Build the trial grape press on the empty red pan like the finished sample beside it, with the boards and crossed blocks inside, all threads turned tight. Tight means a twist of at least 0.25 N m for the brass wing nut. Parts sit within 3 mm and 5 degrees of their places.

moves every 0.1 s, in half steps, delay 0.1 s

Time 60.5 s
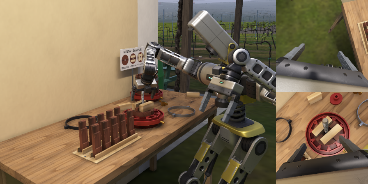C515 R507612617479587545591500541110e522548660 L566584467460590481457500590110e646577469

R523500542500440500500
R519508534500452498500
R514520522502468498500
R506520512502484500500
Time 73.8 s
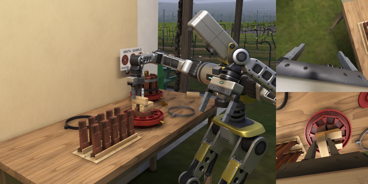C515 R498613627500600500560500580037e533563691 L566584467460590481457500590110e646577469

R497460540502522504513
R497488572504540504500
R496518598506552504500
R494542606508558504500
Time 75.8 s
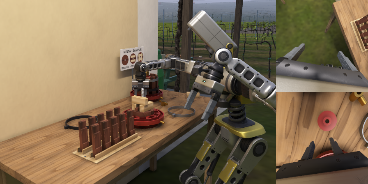C515 R507630682501599513600500492050e563576715 L550585475458590487469500595110e632577468

L498500500 B500500430
B500500430
B500500435
B500500442
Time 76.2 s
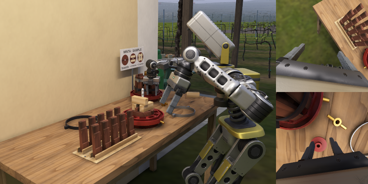C515 R527630705504599513596500472050e589576725 L525584494457590496490500599110e604577469

B500500453
B500500466
L501500497 B500500481
R497500499 B501500491
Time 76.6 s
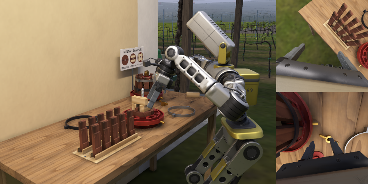C515 R542630717505599512591500459050e608576729 L512585508456590501503500600110e585577473

L501500497 B503500486
L500500500 B506500469
R501500502 B509500452
L497500504 B511499441
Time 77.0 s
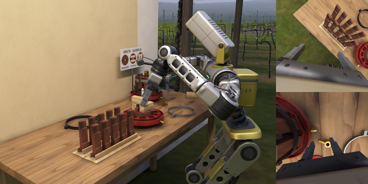C515 R548630722506599512588500453050e614576730 L505584515456590505510500600110e578577475

R501500502 B512499435
B512499436
B510499442
B508500453
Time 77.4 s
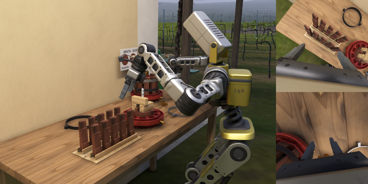C515 R568630736508599510578500437050e634576730 L486585541458590513529500596110e550577487

B506500469
R499500499 B503500487
R497500497 L501500496
hold
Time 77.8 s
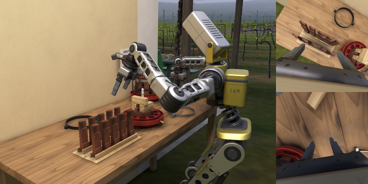C515 R577631740509599509573500431050e644576729 L479585552459590516536500593110e536577496

hold
hold
R513502513501512499500
R528502528503526497500
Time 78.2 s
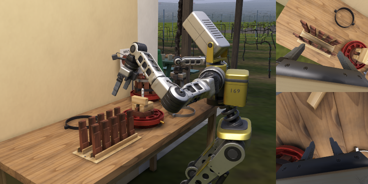C515 R577630739509599510572500431050e644576729 L480584551459590516536500593110e537577495

R546502548503544494500
R560504562504558493500
R570506569506564491500
R574506570504566490500
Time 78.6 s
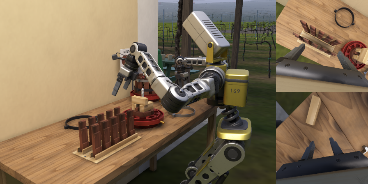C515 R588631751517598508542500409050e648577728 L480585551459590516536500593110e537577495

R565508565501562490500
R554512553501552493500
R537522537501536496500
R521528521501520496500
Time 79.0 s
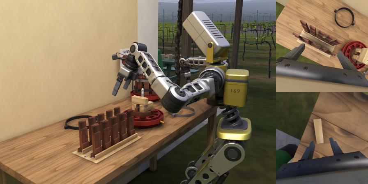C515 R601634764524597500500500400050e650578727 L480585551459590516536500593110e537577495

R509518508500508497500
hold
hold
hold
hold
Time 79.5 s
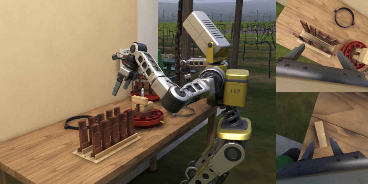C515 R603637765526597498494499400050e649578727 L480584551459590516536500593110e537577495

R497518500500502500500
R497536500
R500542500501502499500
R500538500
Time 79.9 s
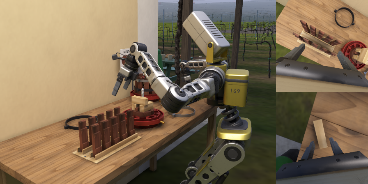C515 R603642766526597498493500400050e648578727 L480585551459590516536500593110e537577495

R500526500
R500512500500500500460
R499502499500500500460
R499500499500500500460
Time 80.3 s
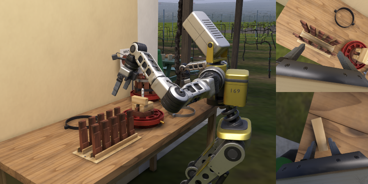C515 R603646766526596498493500400029e647578728 L480584551459590516536500593110e537577495

R500500500500498500490
R500496500500500500490
R500478500500500500490
R497458497
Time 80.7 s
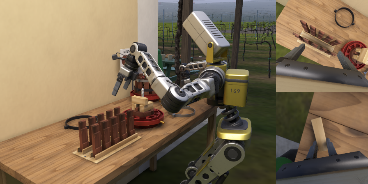C515 R603646765526596498493500400029e647578728 L480584551459590516536500593110e537577495

R483450477500504500500
R464450454500508500500
R447460428500510500500
R434470413500512500500
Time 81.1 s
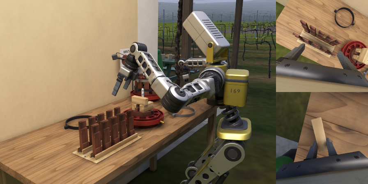C515 R597635758526597498489501401029e648578727 L480584551459590516536500593110e537577495

R430474406500512500500
R429476404497512500500
R430476406497512500500
R429476407500512500500e441472509 Le499500499
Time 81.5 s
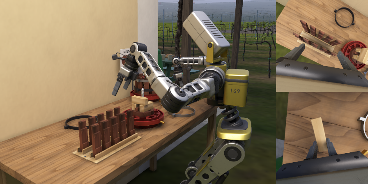C515 R582630738525597495480500402029e641576729 L480584551459590516536500593110e537577495

R430476406500512500500e434466507
R430474406499514501500e426468503
R430476406497514500500e422472499
R429474407499512501500
